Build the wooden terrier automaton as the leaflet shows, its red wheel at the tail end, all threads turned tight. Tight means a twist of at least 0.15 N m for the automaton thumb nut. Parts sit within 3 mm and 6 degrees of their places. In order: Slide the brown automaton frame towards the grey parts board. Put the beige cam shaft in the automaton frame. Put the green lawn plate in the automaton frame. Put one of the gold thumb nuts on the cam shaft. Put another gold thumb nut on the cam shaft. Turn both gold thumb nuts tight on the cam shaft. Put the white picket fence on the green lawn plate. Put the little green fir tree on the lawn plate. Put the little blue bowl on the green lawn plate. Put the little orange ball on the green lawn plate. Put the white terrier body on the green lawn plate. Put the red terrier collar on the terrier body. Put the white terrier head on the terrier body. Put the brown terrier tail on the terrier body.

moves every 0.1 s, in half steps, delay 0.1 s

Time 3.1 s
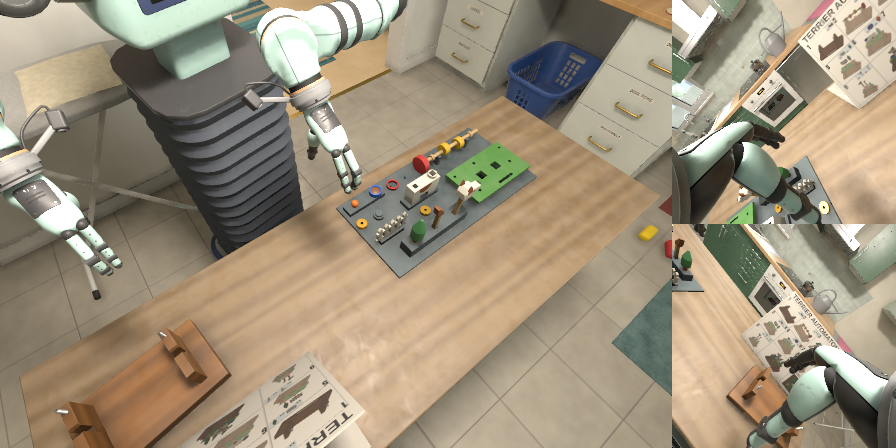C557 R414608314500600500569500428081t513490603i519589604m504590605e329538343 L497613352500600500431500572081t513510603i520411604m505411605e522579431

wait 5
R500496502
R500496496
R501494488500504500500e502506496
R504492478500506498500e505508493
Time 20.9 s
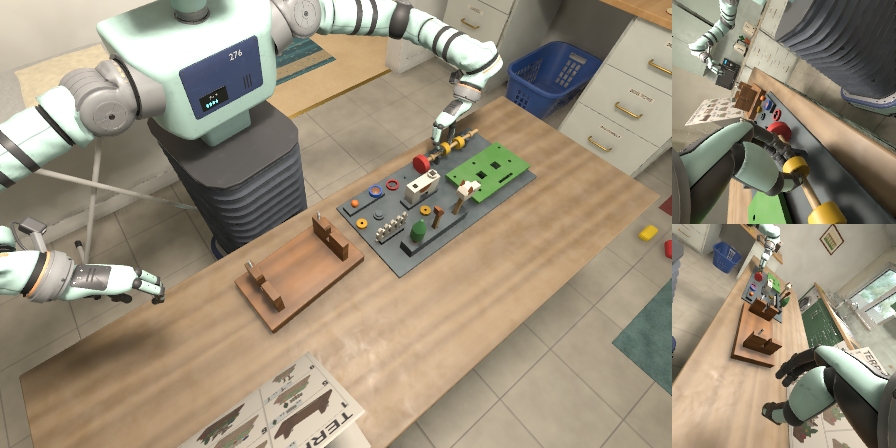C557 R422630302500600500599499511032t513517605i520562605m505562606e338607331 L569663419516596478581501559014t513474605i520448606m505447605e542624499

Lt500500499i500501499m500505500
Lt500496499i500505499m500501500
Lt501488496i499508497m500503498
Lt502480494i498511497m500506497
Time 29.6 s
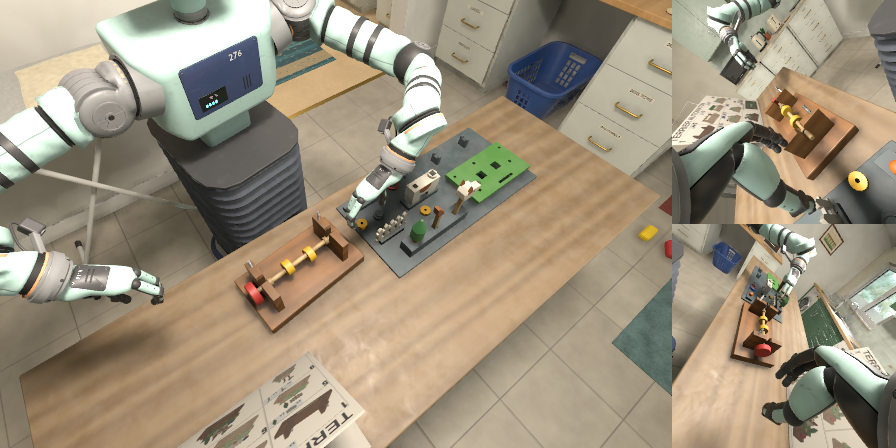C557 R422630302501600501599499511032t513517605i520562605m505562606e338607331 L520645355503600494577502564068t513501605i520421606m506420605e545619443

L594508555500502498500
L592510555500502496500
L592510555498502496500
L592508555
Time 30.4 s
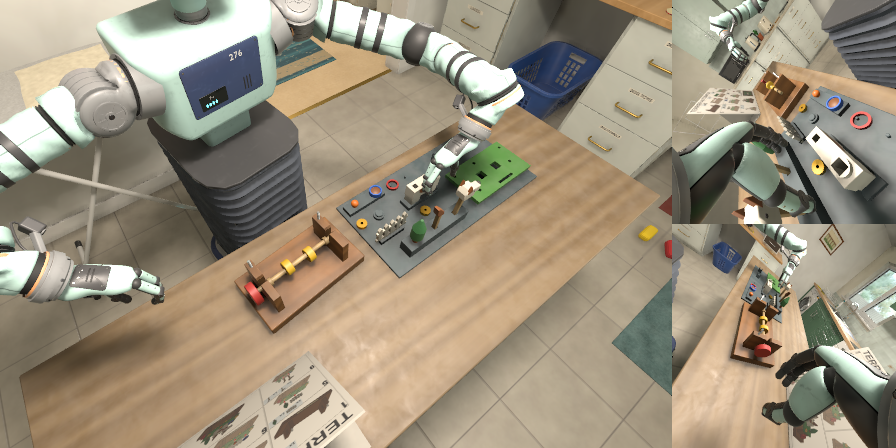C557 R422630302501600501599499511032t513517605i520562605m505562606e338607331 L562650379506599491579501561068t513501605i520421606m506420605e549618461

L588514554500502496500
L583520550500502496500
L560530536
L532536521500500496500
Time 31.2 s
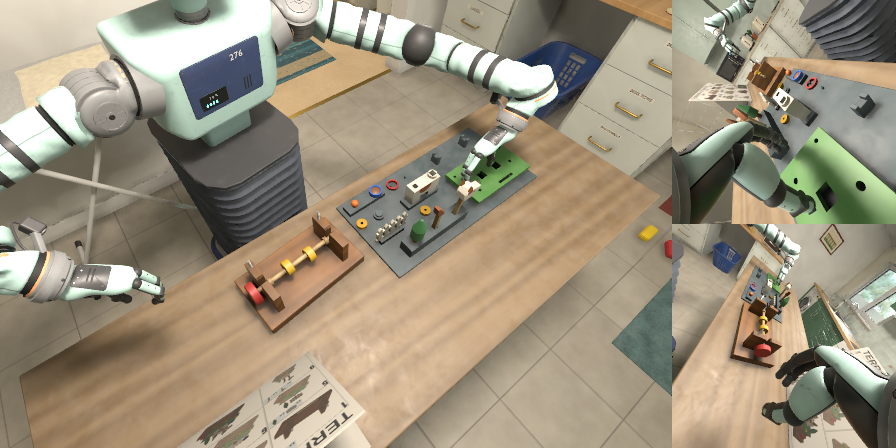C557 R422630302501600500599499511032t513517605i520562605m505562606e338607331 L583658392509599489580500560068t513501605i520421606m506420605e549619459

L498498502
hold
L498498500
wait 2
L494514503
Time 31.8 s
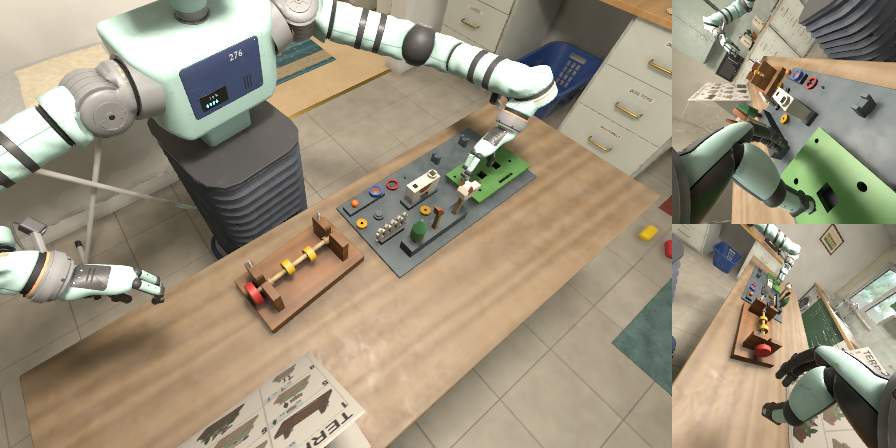C557 R422630302500600500599499511032t513517605i520562605m505562606e338607331 L583658391509599489580500560068t513501605i520421606m506420605e549619459

L490530501500500502500
L492532501
L496528502
L498522502
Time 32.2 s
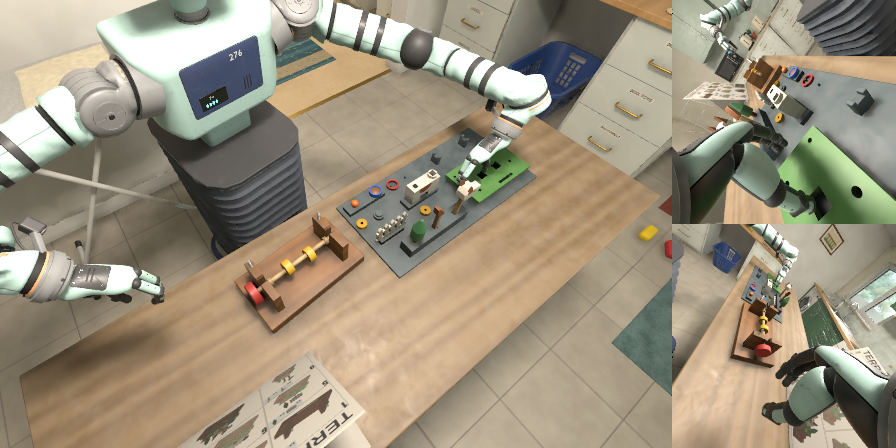C557 R422630302500600500599499511032t513517605i520562605m505562606e338607331 L582665391508599489580500560068t513501605i520421606m506420605e548623459

L498516502
hold
L498500502
hold
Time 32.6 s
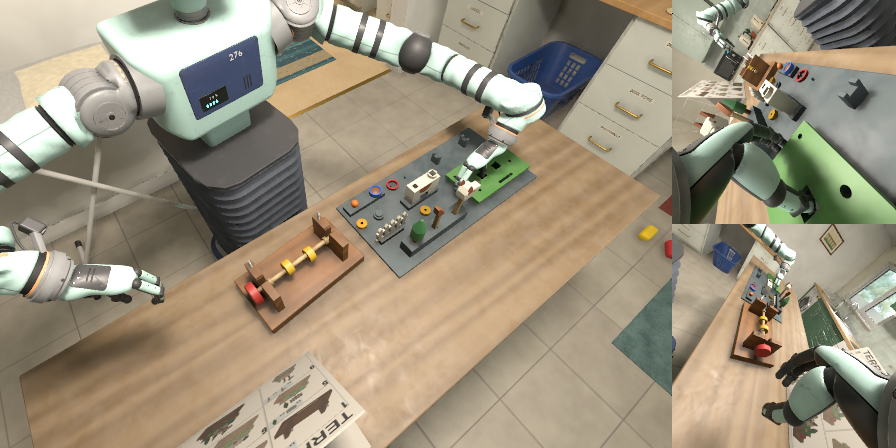C557 R422630302501600500599499511032t513517605i520562605m505562606e338607331 L582668391508599489580500560068t513501605i520421606m506420605e548624459

hold
Lt500498500i500502500m500503500
Lt500495500i500504500m500505500
Li500504500m500505500
Lt500495500i500504500m500505500
Lt500495500i500504500m500501500
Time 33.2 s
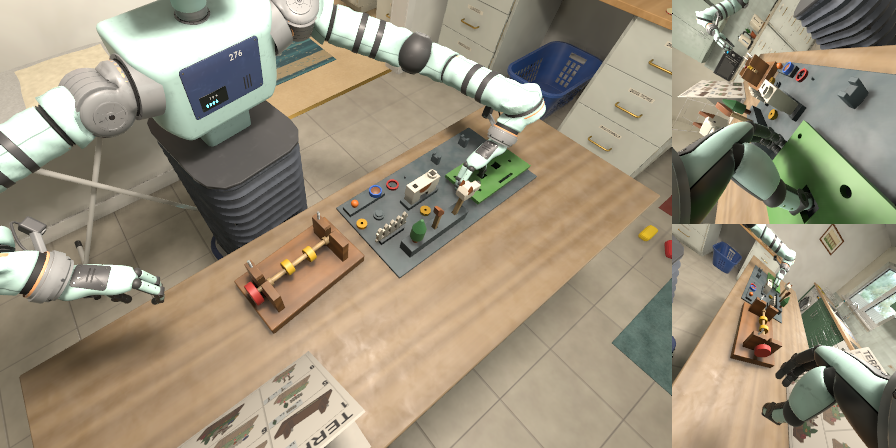C557 R422630302501600500599499511032t513517605i520562605m505562606e338607331 L582668391508599489580500560058t513496605i520425605m506425605e548624459

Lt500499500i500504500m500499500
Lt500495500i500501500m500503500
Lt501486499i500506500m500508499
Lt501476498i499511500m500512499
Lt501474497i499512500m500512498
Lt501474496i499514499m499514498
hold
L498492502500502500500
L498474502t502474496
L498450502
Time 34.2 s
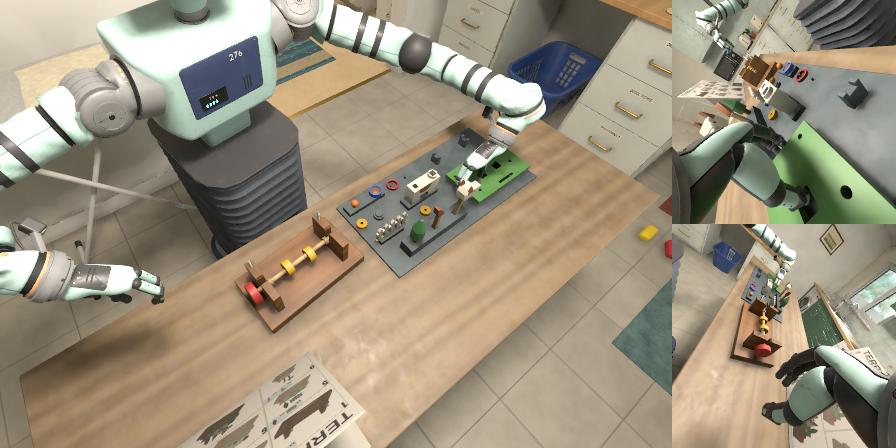C557 R422630302500600500599499511032t513517605i520562605m505562606e338607331 L582667391508599489581500559055t513494605i520427605m505426605e548623459

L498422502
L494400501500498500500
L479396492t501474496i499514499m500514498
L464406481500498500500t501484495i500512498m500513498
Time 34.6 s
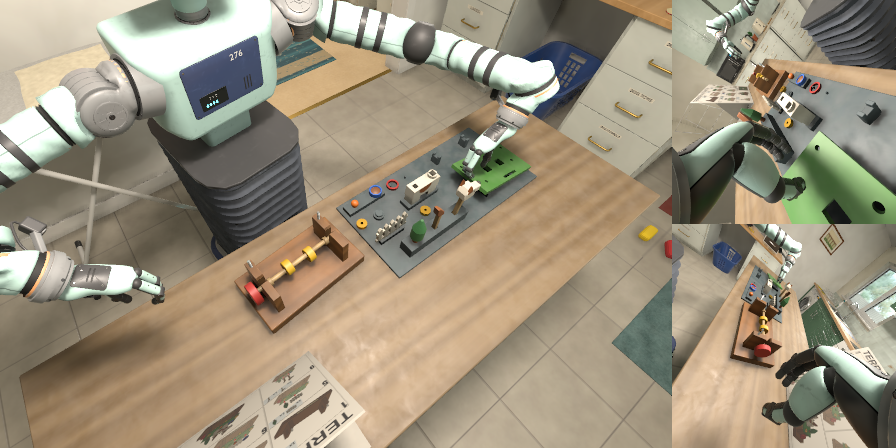C557 R422630302500600500599499511032t513517605i520562605m505562606e338607331 L581649391508599489580500560022t514472602i519438605m505438604e550614460

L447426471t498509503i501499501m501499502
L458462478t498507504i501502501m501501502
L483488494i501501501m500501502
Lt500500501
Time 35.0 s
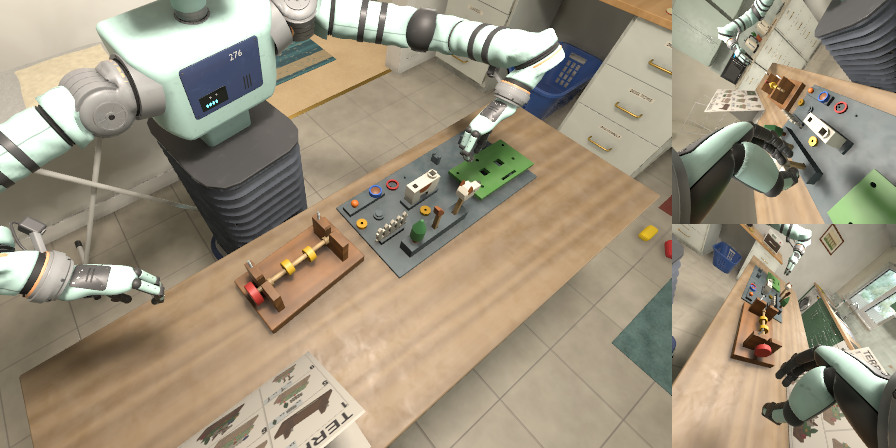C557 R422630302501600501599499511032t513517605i520562605m505562606e338607331 L572637386509599489580500560019t513474604i520442605m506442605e550611461

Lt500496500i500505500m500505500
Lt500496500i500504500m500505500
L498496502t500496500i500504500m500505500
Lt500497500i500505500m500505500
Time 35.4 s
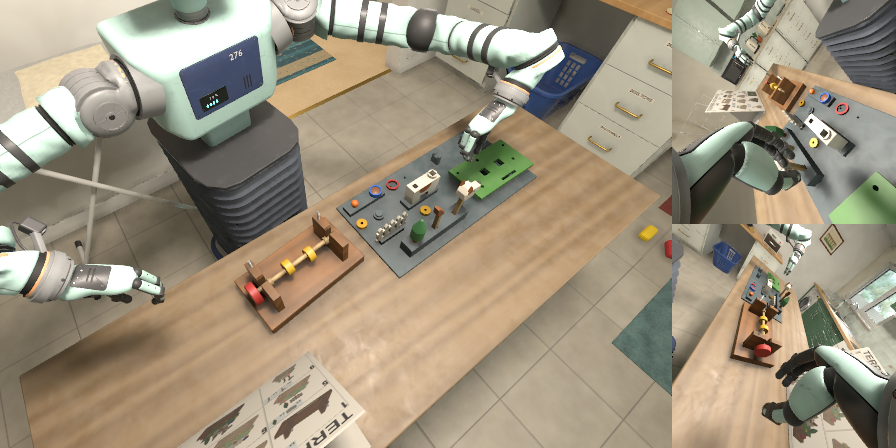C557 R422630302500600500599499511032t513517605i520562605m505562606e338607331 L573637386508599489580500560011t513471604i520447605m505448605e550611461

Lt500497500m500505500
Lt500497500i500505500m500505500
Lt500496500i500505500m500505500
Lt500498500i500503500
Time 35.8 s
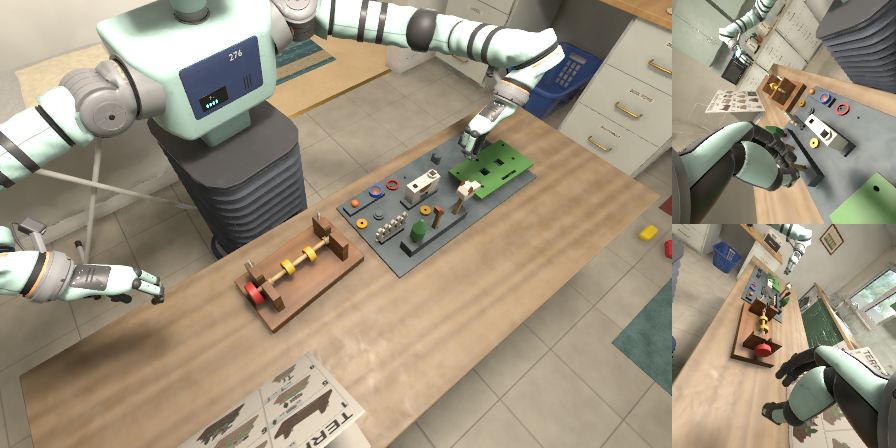C557 R422630302501600500599499511032t513517605i520562605m505562606e338607331 L572637386508599489580500560002t513467604i520453605m505454605e550611461

L507504509t500508500i500493500m500492500
L520514518500500498500t500515500i500486500m500485500
L533530525498502498500t500519500i500482500m500480500
L541544530498504498500t500520500i500481500m500480500
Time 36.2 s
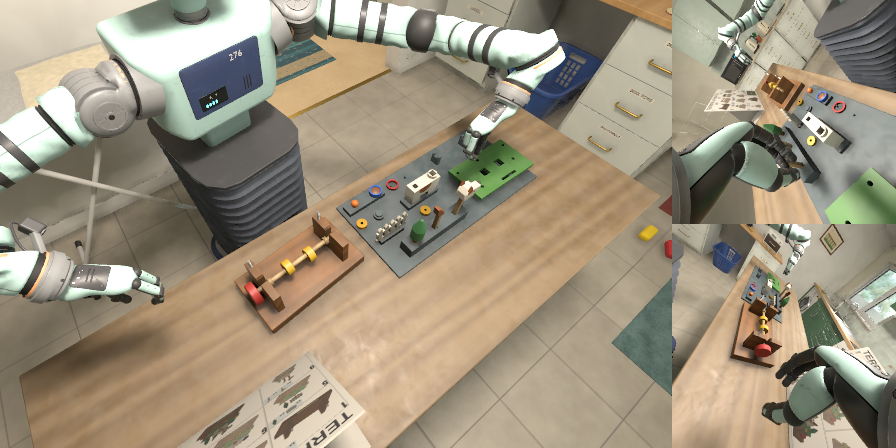C557 R422630302501600500599499511032t513517605i520562605m505562606e338607331 L576640388509599489580500560017t513475604i520446605m505446605e550612461

L539556530498504498500t500520500i500481500m500481500
L531564525498502496500t500517500i500483500m500484500
L518558518498502496500
L507542509
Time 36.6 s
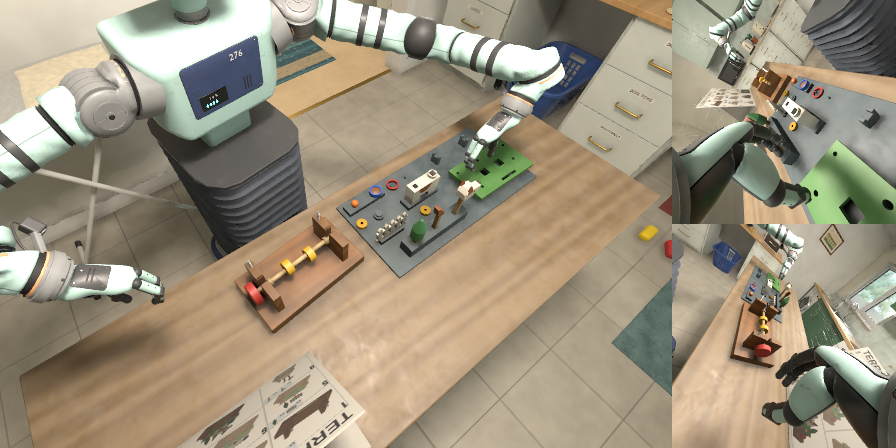C557 R422630302500600500599499511032t513517605i520562605m505562606e338607331 L584653393510599486581500558061t513497605i521423606m505424606e549618461

L502524504
L498508502t500501500
hold
hold
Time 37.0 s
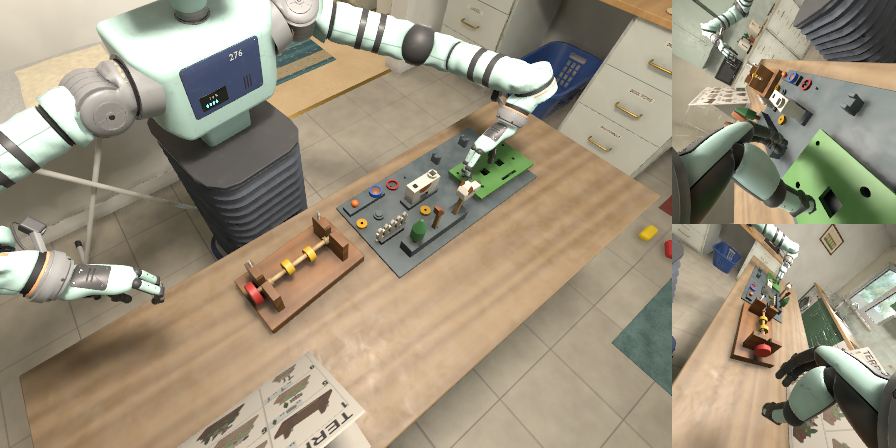C557 R422630302501600500599499511032t513517605i520562605m505562606e338607331 L584658394510599486582500558068t513501605i520420606m505421606e549620461

L500498502
L500512502
L498528502498500500500
L498532502
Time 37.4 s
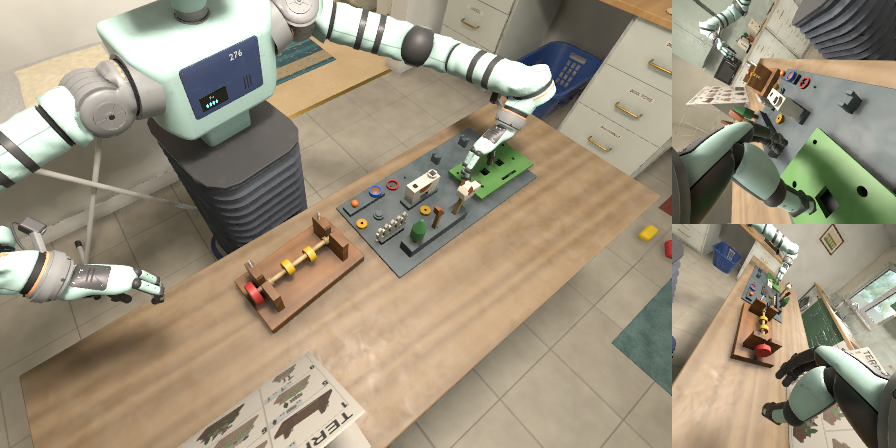C557 R422630302501600500599499511032t513517605i520562605m505562606e338607331 L584662394510598486582500558068t513501605i520420606m505421606e548622461

L500528502
L498522502
L498516502
L498508502
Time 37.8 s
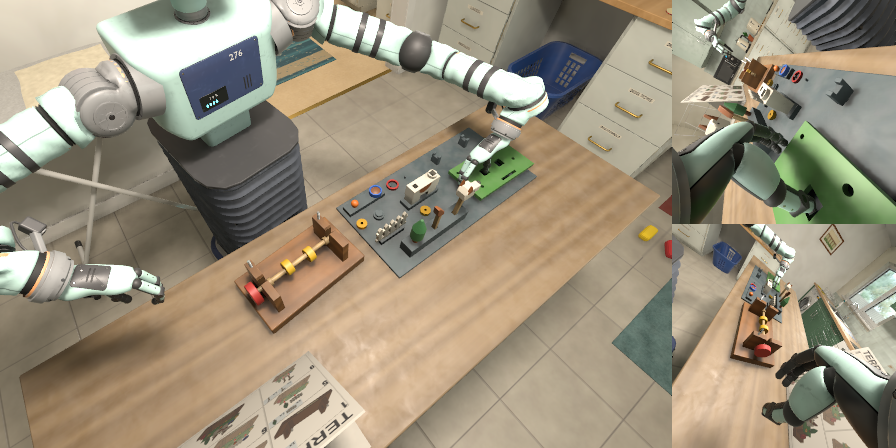C557 R422630302500600500599499511032t513517605i520562605m505562606e338607331 L585668394510598485582500558068t513501605i520420606m505421606e548625460

hold
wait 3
Lt500495500i500504500m500504500
hold
Li500504500m500505500
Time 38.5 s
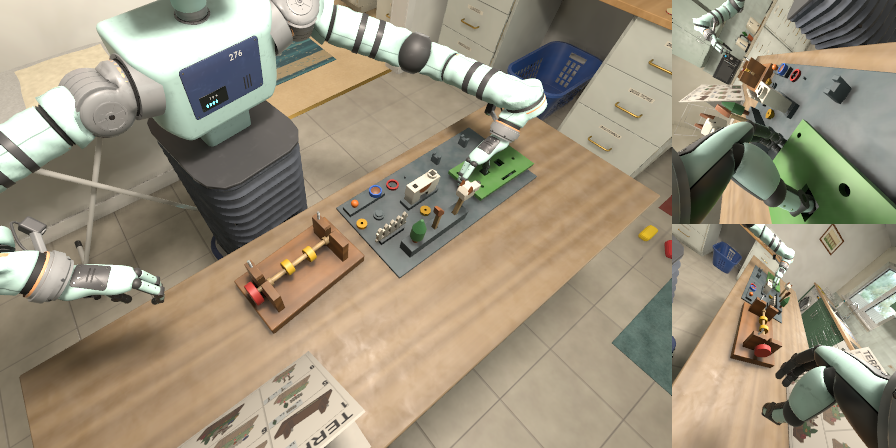C557 R422630302500600500599499511032t513517605i520562605m505562606e338607331 L585668394510598485582500558062t513498605i520423606m505423606e548625460

Lt500496500i500504500m500500499
Lt500496500i500504500m500499500
Lt500496500i499500500
Lt500492500i499503500m500505500
Lt501483499i499508500m500510499
Lt501475497i499514500m500514498
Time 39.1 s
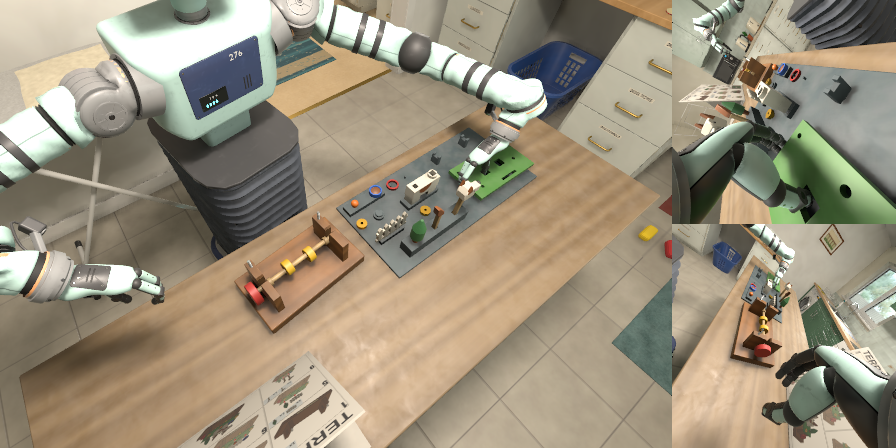C557 R422630302500600500599499511032t513517605i520562605m505562606e338607331 L585668394510598485582500558057t513494605i520425605m505425605e548625460

hold
Lt501475496i499514499m500514498
L498496502500502498500
hold
L498498502500500500500t501474496m499513498
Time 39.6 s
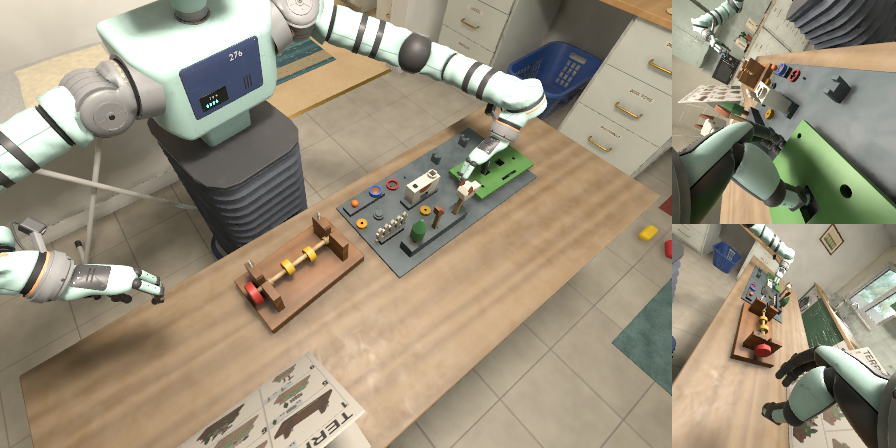C557 R422630302500600500599499511032t513517605i520562605m505562606e338607331 L585668394511598485582500557055t513494605i520426605m506426605e548625460

L498490502
L498480502
L498474502
L498472504
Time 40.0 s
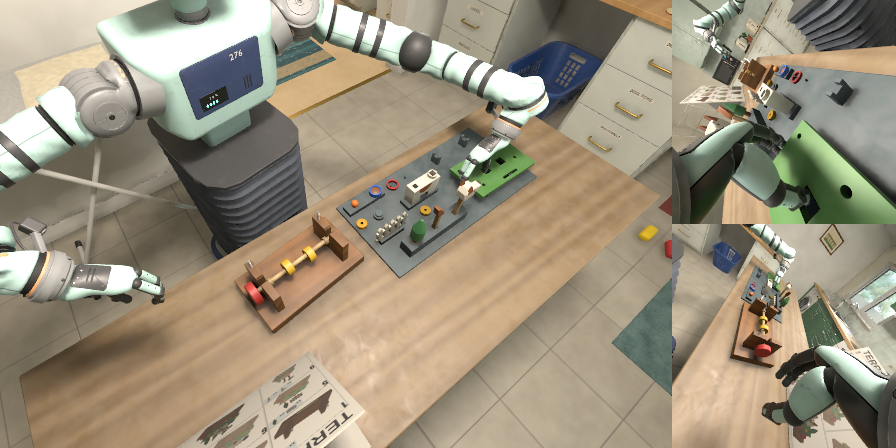C557 R422630302500600500599499511032t513517605i520562605m505562606e338607331 L585665394510598485582500557055t513494605i520426605m505426605e548624461

L498476504
L498486502
hold
hold
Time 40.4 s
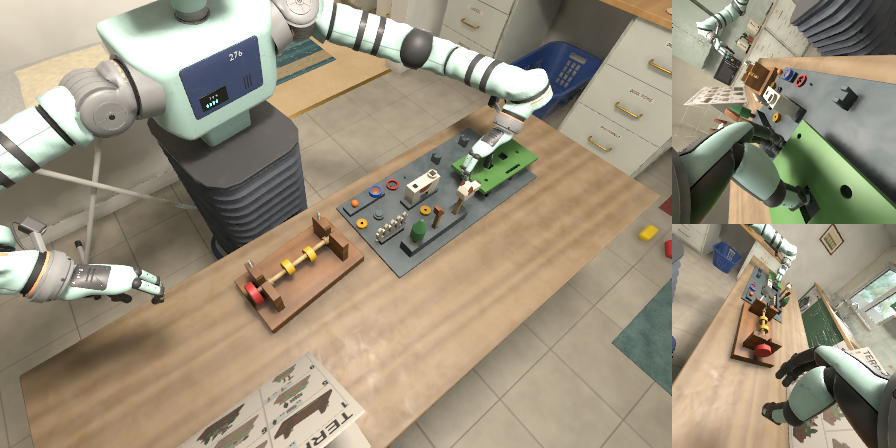C557 R422630302500600500599499511032t513517605i520562605m505562606e338607331 L585663394510598485582500557055t513494605i520426605m505426605e548622461

L498476502
L496452500
L485428493500498500500
L473412487
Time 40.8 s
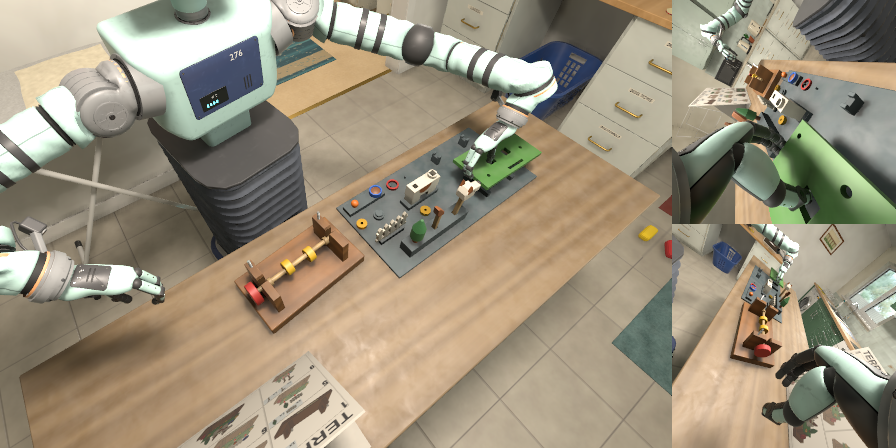C557 R422630302500600500599500511032t513517605i520562605m505562606e338607331 L583654393510598485582500558055t513494605i520426605m505426605e549618462

L453414476500498500500
L438424466
L428438459500498500500
L419450454500498500500
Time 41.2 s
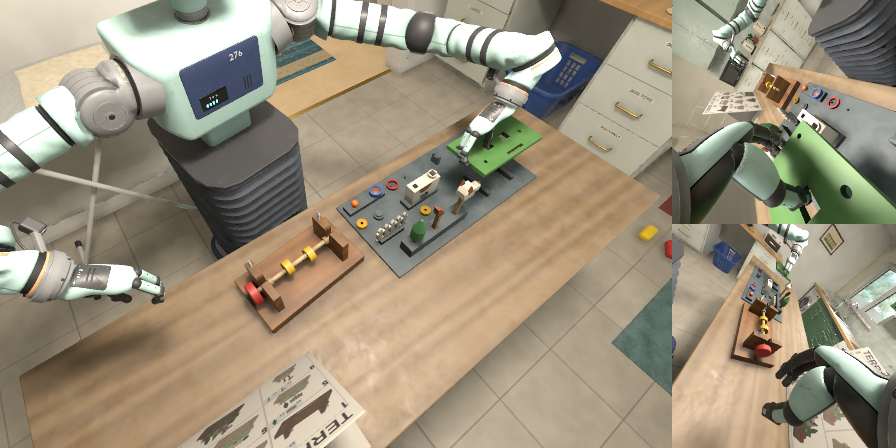C557 R422630302500600500599500511032t513517605i520562605m505562606e338607331 L571637386511598486581499559055t513494605i520426605m505426605e550613463

L415460452500498500500
L413468450
L411476448500498502500
L409482449
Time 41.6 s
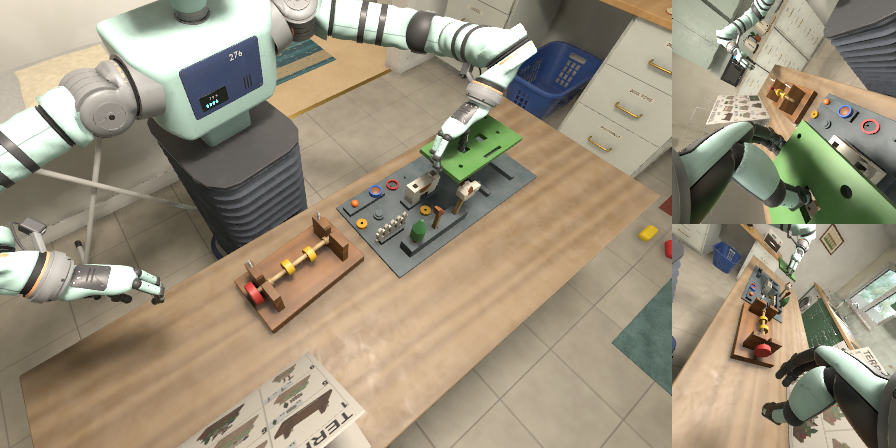C557 R422630302500600500599500511032t513517605i520562605m505562606e338606331 L552631374511598487580499560055t513494605i520426605m505426605e550611458

L409486449500498500500
L409490449
L411492448498498500500
L411494448
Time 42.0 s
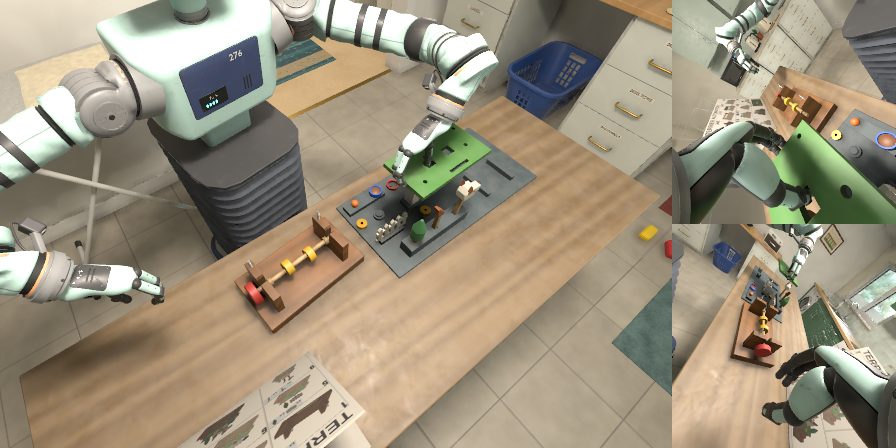C557 R422630302500600500599500511032t513517605i520562605m505562606e338606331 L532629362512598487579499562055t513494605i520426605m505426605e548611448

L409496449
L409496449500498500500
L411498448
L411500448498498500500
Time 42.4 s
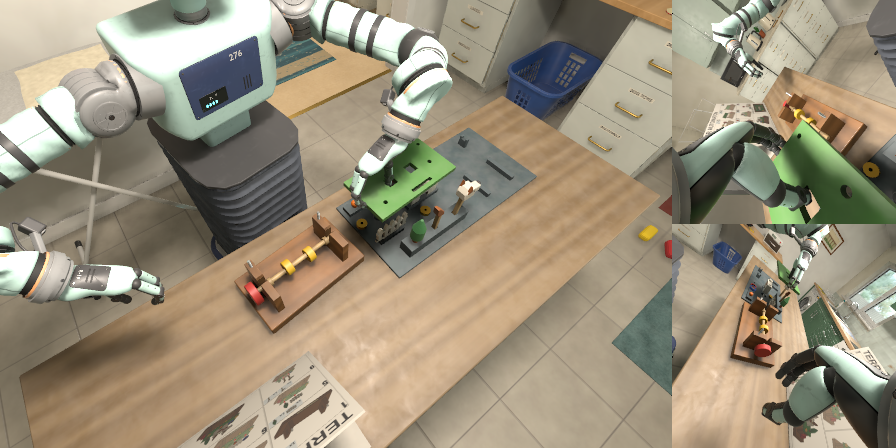C557 R422630302500600500599500511032t513517605i520562605m505562606e338606331 L512629350512599488578498563055t513494605i520426605m505426605e543610434

L409498449498498500500
L409498449500498500500
L411498448
L411500448498498500500
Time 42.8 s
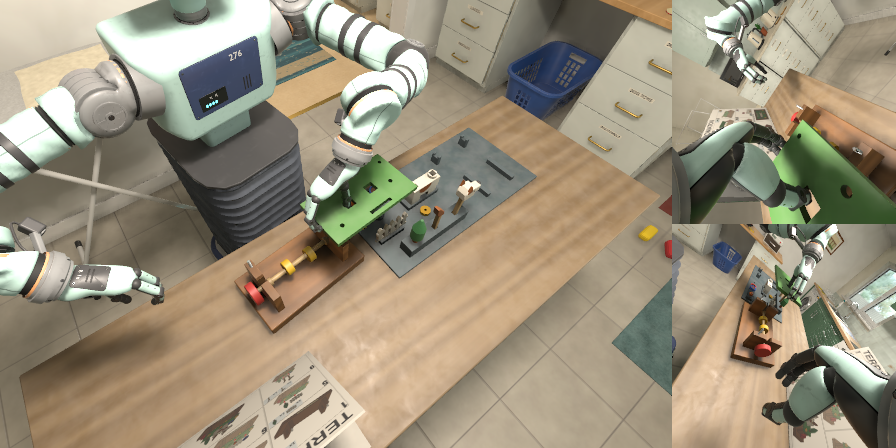C557 R422630302500600500599500511032t513517605i520562605m505562606e338606331 L492629337512599488577498564055t513494605i520426605m505426605e533608419

L411506448
L411512450498498500500
L417528454
L430544461498498498500
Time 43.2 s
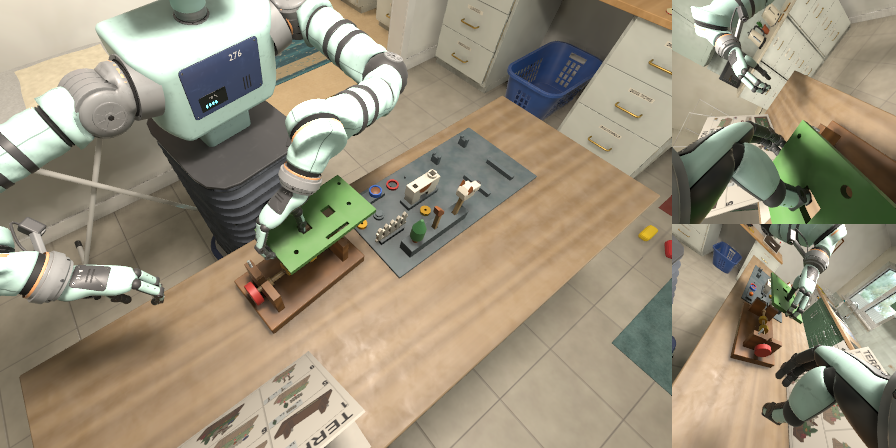C557 R422630302500600501599499511032t513517605i520562605m505562606e338606331 L473633326512599489576498565055t513494605i520426605m505426605e520608406

L455550476
L479546490498498500500
L494528501
hold
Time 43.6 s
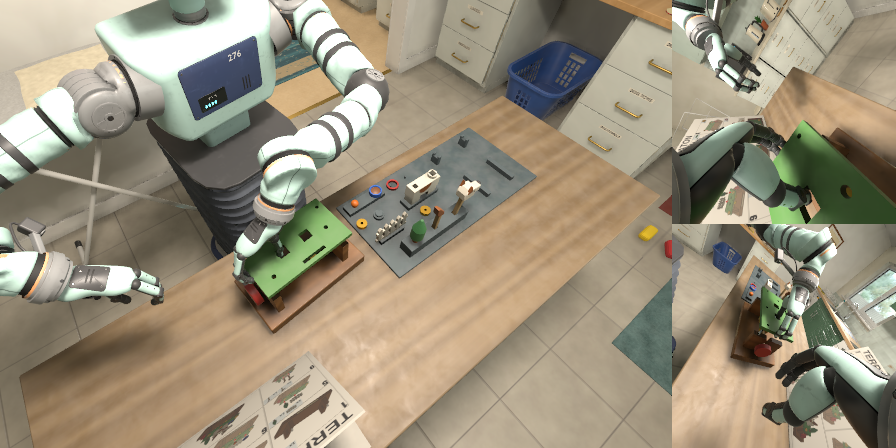C557 R422630302501600501599499511032t513517605i520562605m505562606e338606331 L466643322512599488575499566055t513494605i520426605m505426605e514613404

hold
hold
Lt500474496i500513499
L500496502
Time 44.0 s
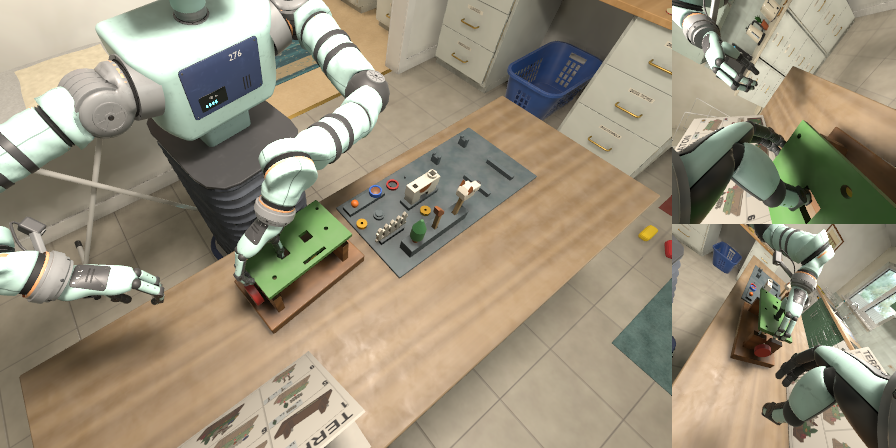C557 R422630302501600501599499511032t513517605i520562605m505562606e338606331 L466643322512599488575499566055t513494605i520426605m505426605e514613404

hold
L501498506
L501502506
L500506504
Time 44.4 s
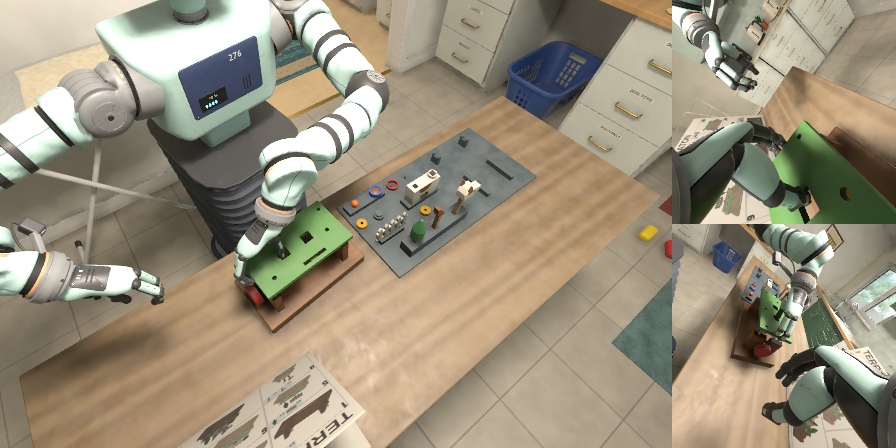C557 R422630302501600501599499511032t513517605i520562605m505562606e338606331 L466644322512599488575499566055t512494605i520427605m505426605e515613404

L500506504
L500506504
L500504504
hold
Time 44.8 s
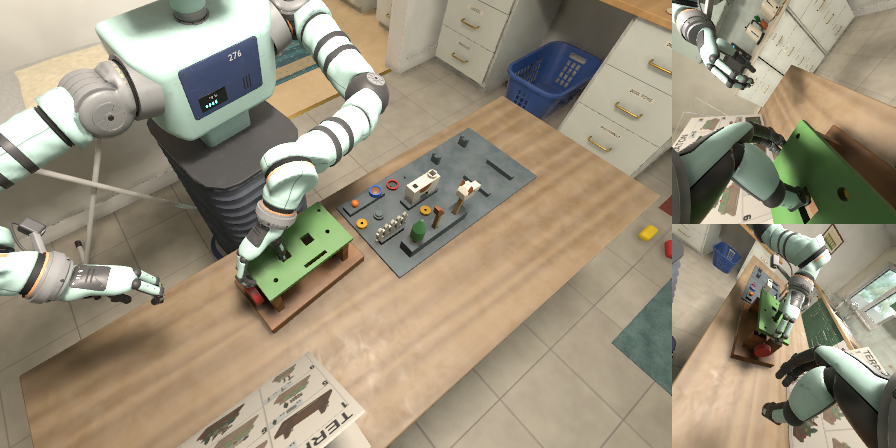C557 R422630302501600501599499511032t513517605i520562605m505562606e338606331 L466646322512599488575499566055t511494605i520427605m505426605e515614404

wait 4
L500496504t503474496
hold
hold
L500486504
L500478504
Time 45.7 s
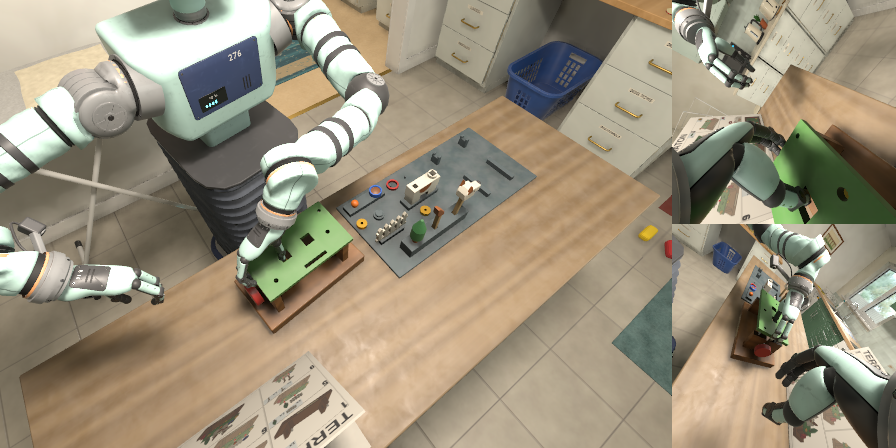C557 R422630302501600501599499511032t513517605i520562605m505562606e338606331 L467645322512599488575499566055t512494605i520427605m505426605e515614404

L500484504
hold
L500494504
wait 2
L498498504500500498500
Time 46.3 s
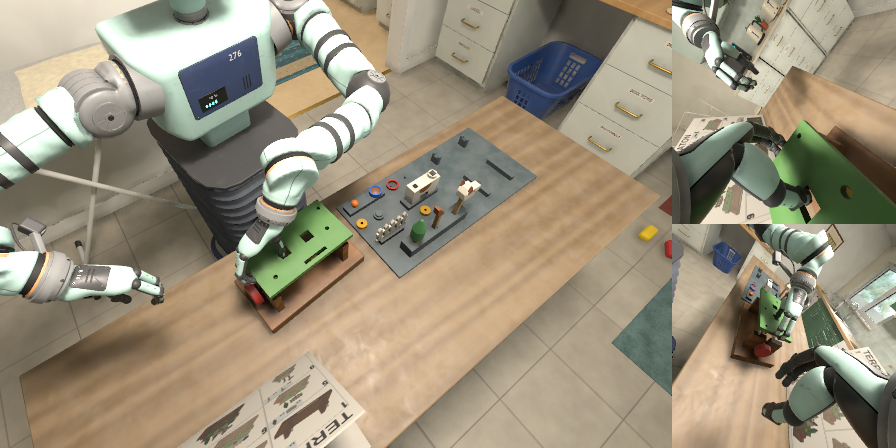C557 R422630302501600501599499511032t513517605i520562605m505562606e338606331 L467644322512599488575499566055t513494605i520427605m505426605e515613404

hold
L500500502
L500504502
L500506504
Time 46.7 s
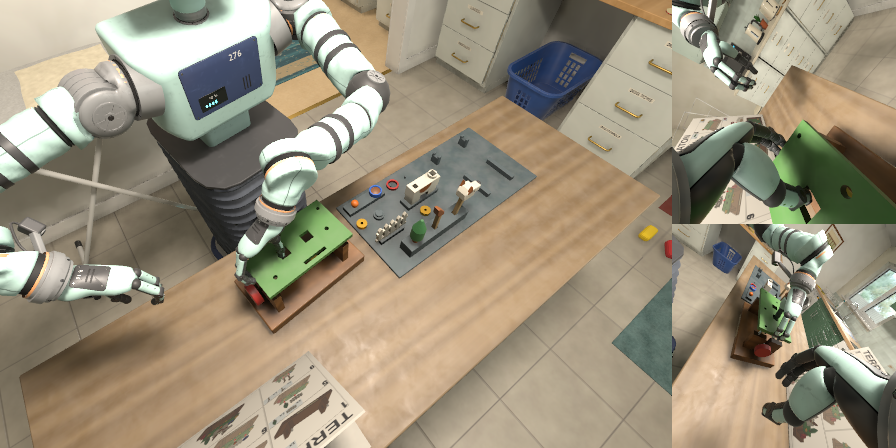C557 R422630302501600501599499511032t513517605i520562605m505562606e338606331 L467644322513598488575498566055t513494605i520427605m505426605e515614404

L500504504
L500502504
hold
hold
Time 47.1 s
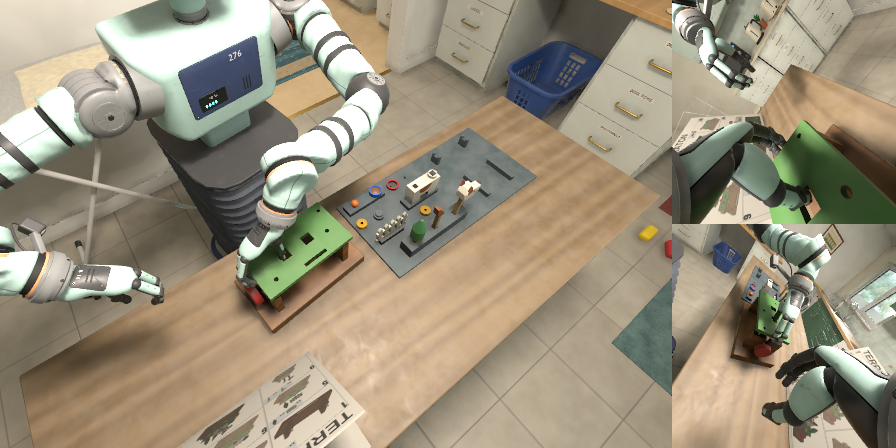C557 R422630302501600501599499511032t513517605i520562605m505562606e338606331 L467646322513598488575498566055t513494605i520427605m505426605e515614404

hold
L500508504
L500520504
L500518504
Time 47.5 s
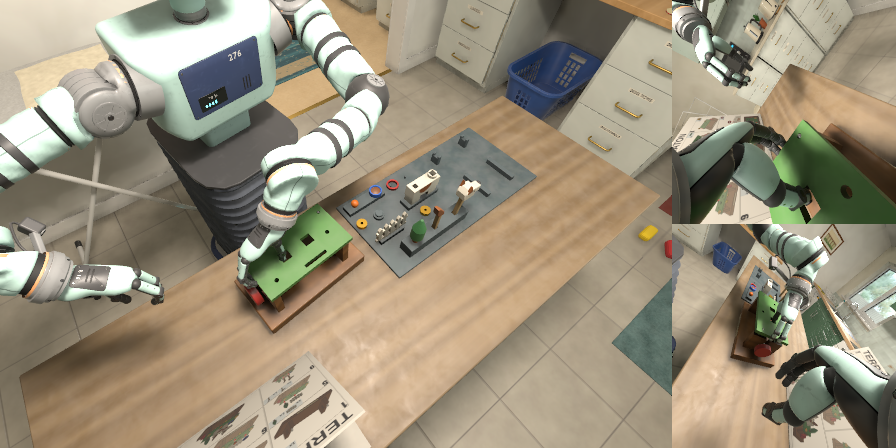C557 R422630302501600501599499511032t513517605i520562605m505562606e338606331 L467649322513598488575498566055t513494605i520427605m505426605e515616405

L498510502
hold
L500498504
hold
hold
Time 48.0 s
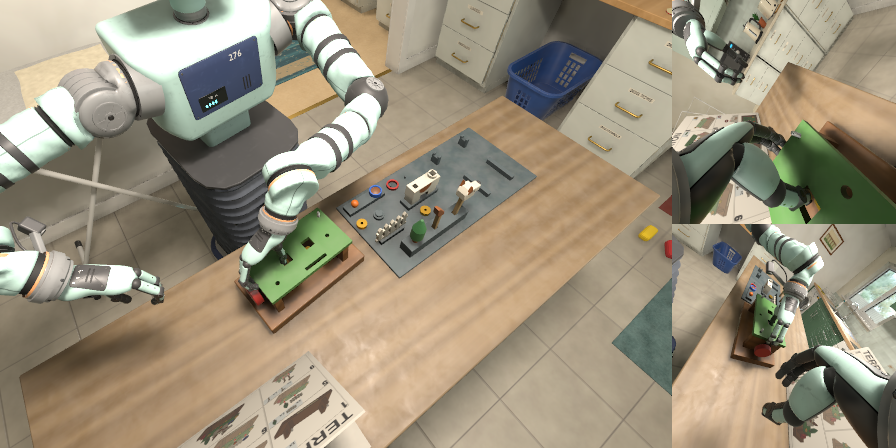C557 R422630302501600501599499511032t513517605i520562605m505562606e338606331 L467650322513598488575498566056t513495605i520426605m505426605e514617405

Lt500487499i500507500m500506499
Lt500499500i500500501m500501500
Lt500501500i500499500m500499500
L500496504t500501500i500499500m500499500
L500480504t500502500i500498499m500498500
L505460506t500502500i500497500m500497500
L522444516502498502500t500504500i500496500m500496500
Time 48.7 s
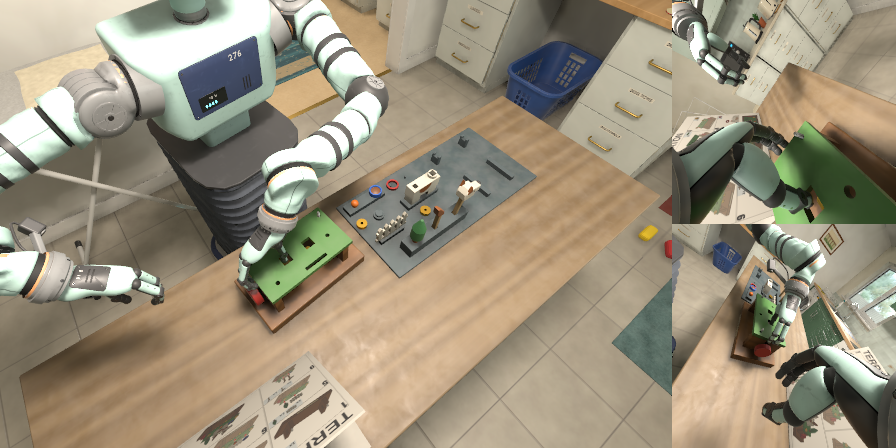C557 R422630302501600501599499511032t513517605i520562605m505562606e338606331 L467646322513598488575498566061t513497604i520423605m505423605e515615404

L545440528502496502500t500503500i500498500m500498500
L568456542502496504500
L585478552504496504500
L592494553504496504500
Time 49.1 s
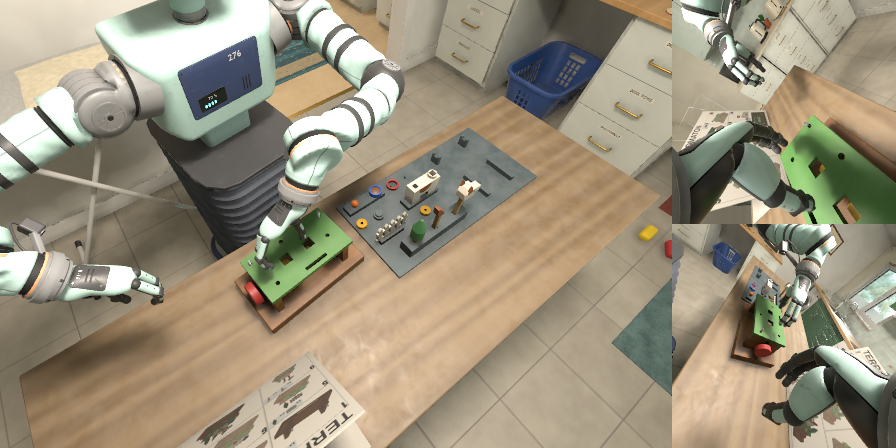C557 R422630302501600501599499511032t513517605i520562605m505562606e338606331 L481638331511599490573499568066t513500605i520421605m505421605e526611413

L592504553504494504500
L592510555504494504500i500501500
L592510555504496504500
L590512553504496504500
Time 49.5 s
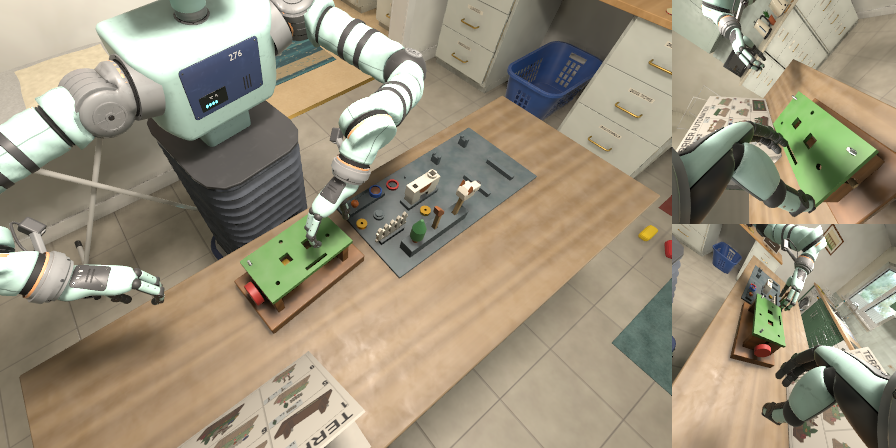C557 R422630302501600501599499511032t513517605i520562605m505562606e338607331 L501640342509599493571499571066t513500604i520422605m505421605e538614427

L592512553505496506500
L592512555505494506500
L592510555504494504500
L592510553504496502500
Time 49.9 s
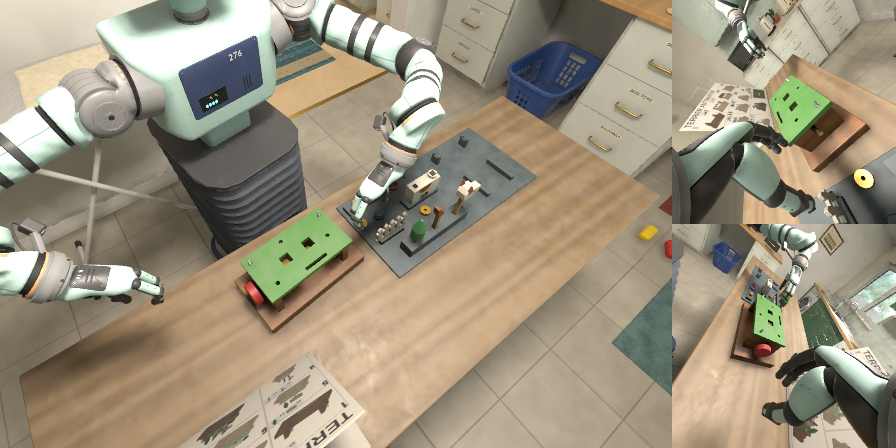C557 R422630302501600501599499511032t513517605i520562605m505562606e338607331 L522643354505600495568500574066t513500604i520422605m505421605e545617442

L590512553504496502500
L590518553504494504500
L587526552504494504500
L581538548504496504500
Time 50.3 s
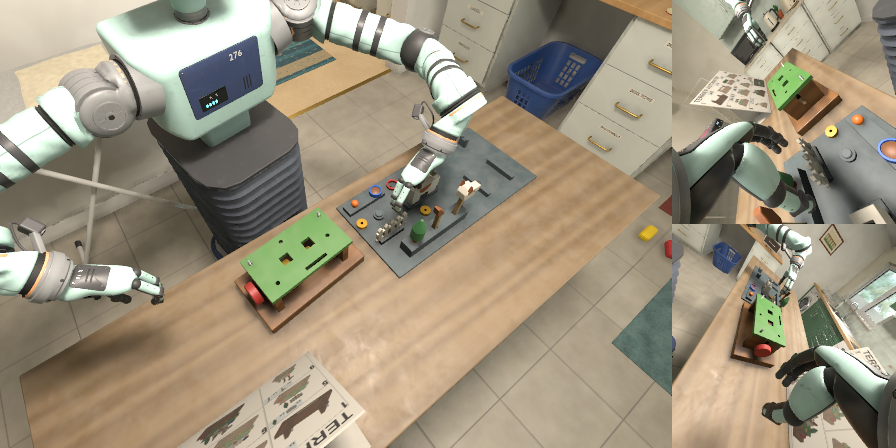C557 R422630302501600501599499511032t513517605i520562605m505562606e338607331 L541647366502600498565500576066t513500604i520422605m505421605e548618453

L573548543502496504500
L547550528502496502500
L521546514
L507528507502498500500
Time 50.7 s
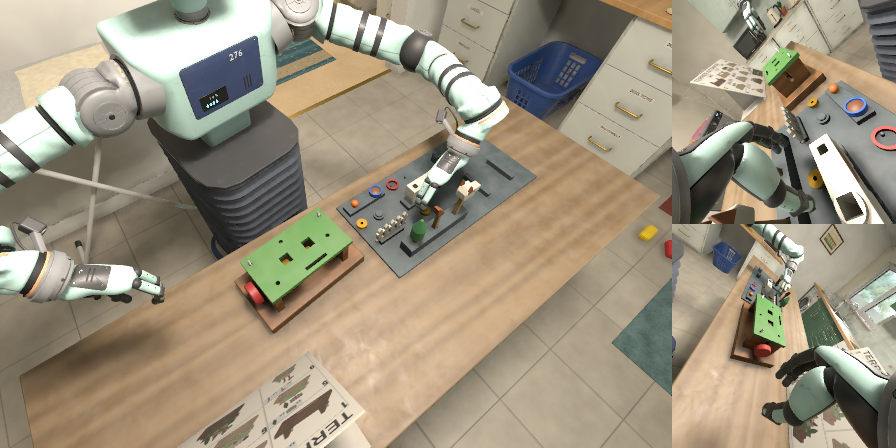C557 R422630302501600500599499511032t513517605i520562605m505562606e338607331 L553659372500600500563500578066t513500604i520422605m505421605e548623457

hold
hold
hold
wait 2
L498496500
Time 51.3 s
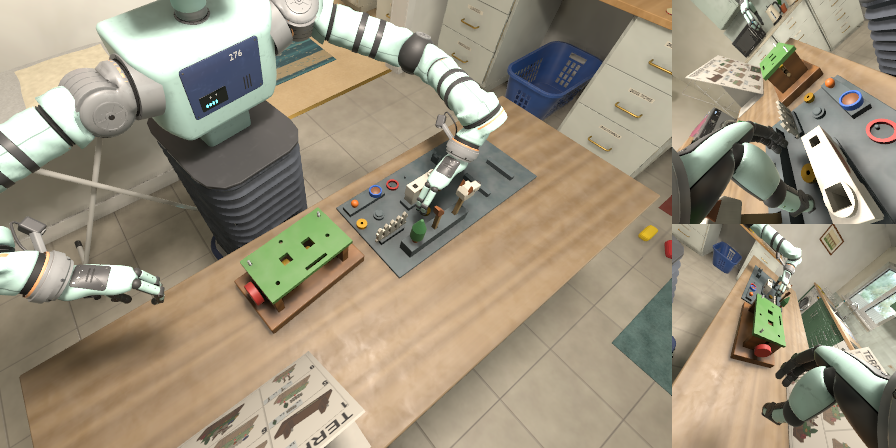C557 R422630302501600501599499511032t513517605i520562605m505562606e338607331 L553660372500600501563499578066t513500604i520422605m505421605e548623457

hold
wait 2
Lt500494500i500507500m500506500
Lt500489500i500513500m500511500
Lt500488500i500513500m500512500
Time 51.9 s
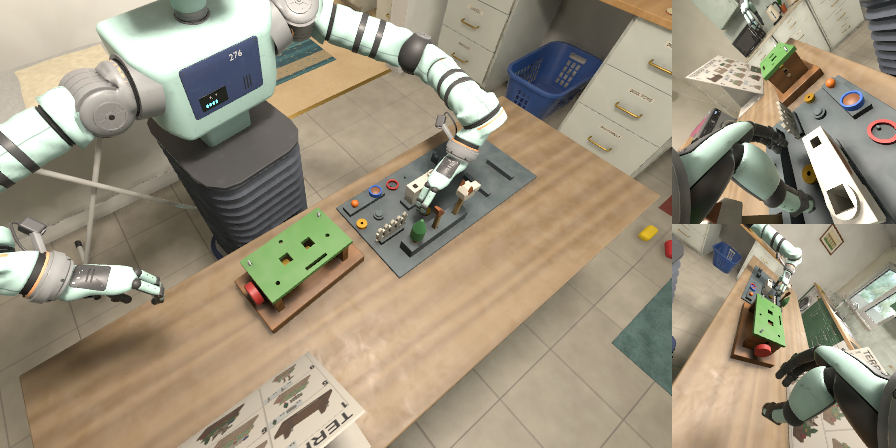C557 R422630302501600500599499511032t513517605i520562605m505562606e338607331 L553660372500600501563499578060t513498605i520426605m505424605e548623457

Lt500489500i500506500m500511500
Lt500496500i500504500m500505500
L500500502t500497500m500503500
L498516502t500500499i499501500
